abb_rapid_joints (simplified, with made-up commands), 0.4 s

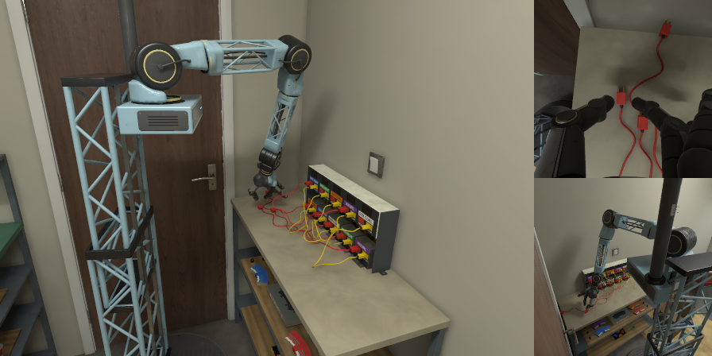R joints -23 80 20 104 -33 -12 44, 433 476 75, -10 44 -89, 97 24 2, 29, tips 0 -27 176, 30 125 157, 0 25 178, -30 122 159. Torso joints 955. Base. Camera 285 -1076 737, 11 94 -34, 99 -11 2
MoveAbsJ [-23.0,80.4,19.9,103.6,-33.2,-11.6,44.1], v10, fine, tool0;
g_MoveTo 28.9;
Set_thumb [0.0,-26.9,175.5];
Set_index [30.3,124.8,156.8];
Set_middle [0.0,25.3,178.0];
Set_ring [-30.3,122.0,159.4];
Set_torso [954.6];
Set_base [0.0,0.0,0.0];

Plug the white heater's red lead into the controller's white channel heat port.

MoveAbsJ [-22.3,81.8,20.5,102.4,-33.4,-11.2,44.1], v30, fine, tool0;
g_MoveTo 29.1;
Set_thumb [0.0,-27.0,175.5];
Set_index [30.3,125.7,156.5];
Set_middle [0.0,25.0,177.9];
Set_ring [-30.3,126.3,155.2];
